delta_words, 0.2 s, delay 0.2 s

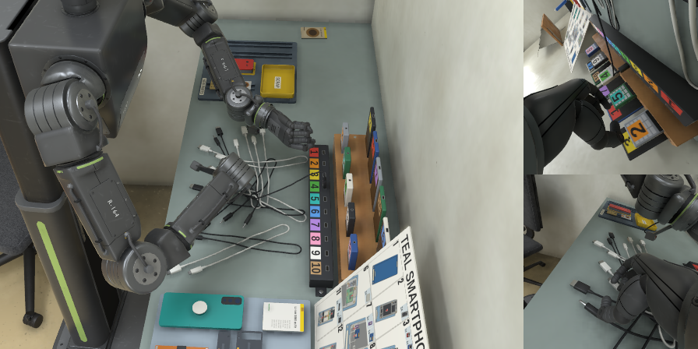R -109 1082 1042, -40 91 11, 28 0 96, 14, tips 14 21 91, 14 58 92, 5 36 62, -8 34 56, -18 33 50. L 133 1002 1129, 98 14 12, -12 0 99, 13, tips 14 -22 90, 14 -57 92, 5 -37 62, -8 -34 55, -18 -33 50. Base. Camera 1109, 0 71 71, 100 0 0

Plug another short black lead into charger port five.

R left 29 down 7 away 7 cw 1 close 4t501504499i500496498m500500499r500500499l500500500 L right 0 open 1t500500500i499500500m500500500r500500500l500500500 B500500500
